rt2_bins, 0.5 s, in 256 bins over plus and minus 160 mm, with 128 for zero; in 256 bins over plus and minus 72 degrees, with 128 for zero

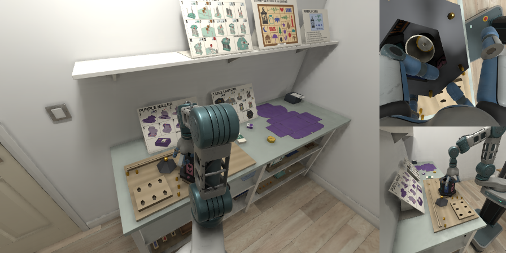R 419 -236 148, -8 -1 -100, -31 95 1, 25, tips 0 -22 127, 98 0 156, 0 23 128, -98 0 156. Base. Camera 7 107 751, 63 -52 -58, -64 -77 0

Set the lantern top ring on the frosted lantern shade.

0 127 137 169 129 120 128 198 128 126 128 144 128 118 128 130 128 111 128 117 128 128 128
